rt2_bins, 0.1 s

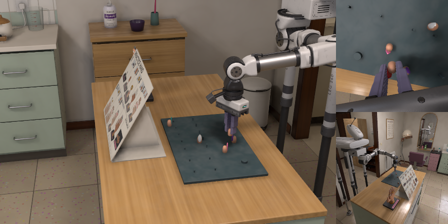R 643 284 93, 0 0 -100, 31 -95 0, 16. Base. Camera 1308 1527 825, -30 -85 -43, -94 33 0

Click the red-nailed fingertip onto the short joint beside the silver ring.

0 133 108 134 128 128 108 255 128 128 128
